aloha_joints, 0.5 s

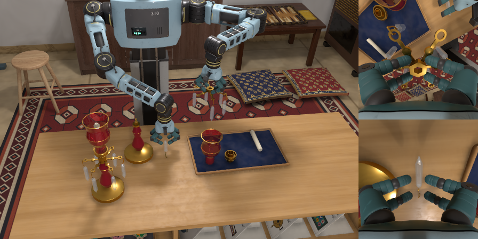R joints 61 -4 -92 53 -114 73 152, 469 52 34, 0 0 -100, 2 100 0, 21, tips 19 -19 109, 19 18 109, -19 19 109, -19 -19 109. L joints 91 67 -92 118 -88 88 -68, 414 252 262, -3 -4 -100, -49 -87 5, 21, tips 19 18 109, 19 -19 109, -19 -18 109, -19 18 109. Torso joints 734. Base. Camera 1660 -7 1118, -78 8 -62, 10 100 1
[1.590, 1.167, -1.604, 2.058, -1.528, 1.541, -1.195, 0.19, 0.019, 0.018, 0.109, 0.019, -0.019, 0.109, -0.019, -0.018, 0.109, -0.019, 0.018, 0.109, 1.059, -0.067, -1.603, 0.929, -1.992, 1.275, 2.655, 0.19, 0.019, -0.019, 0.109, 0.019, 0.018, 0.109, -0.019, 0.019, 0.109, -0.019, -0.019, 0.109, 0.734, 0.000, 0.000, 0.000]

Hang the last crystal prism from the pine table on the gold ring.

[1.590, 1.166, -1.604, 2.059, -1.529, 1.542, -1.195, 0.06, 0.019, 0.009, 0.103, 0.020, -0.006, 0.101, -0.018, -0.006, 0.101, -0.018, 0.006, 0.101, 1.043, -0.084, -1.616, 0.898, -2.009, 1.250, 2.661, 0.19, 0.019, -0.019, 0.109, 0.019, 0.019, 0.109, -0.019, 0.019, 0.109, -0.019, -0.019, 0.109, 0.734, 0.000, 0.000, 0.000]
